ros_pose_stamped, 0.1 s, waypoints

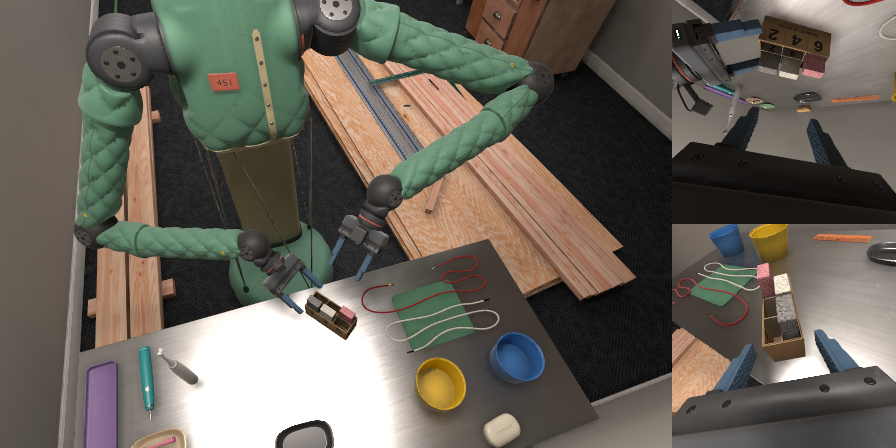R 548 37 56, 66 53 -53, 62 -78 0, 80. L 568 134 209, 47 -61 -64, 79 61 1, 66. Camera 980 -30 1063, -53 17 -83, 30 95 1
right_pose: {position: {x: 0.5482, y: 0.0368, z: 0.0565}, orientation: {x: -0.825, y: -0.289, z: -0.459, w: 0.160}}
right_gripper: {position: 0.0801}
left_pose: {position: {x: 0.5675, y: 0.1339, z: 0.2092}, orientation: {x: 0.400, y: 0.812, z: -0.185, w: 0.383}}
left_gripper: {position: 0.0660}

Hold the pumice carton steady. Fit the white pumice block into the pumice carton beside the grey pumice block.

right_pose: {position: {x: 0.5157, y: 0.0109, z: 0.0981}, orientation: {x: -0.825, y: -0.286, z: -0.460, w: 0.160}}
left_pose: {position: {x: 0.5677, y: 0.1338, z: 0.2090}, orientation: {x: 0.400, y: 0.810, z: -0.190, w: 0.384}}
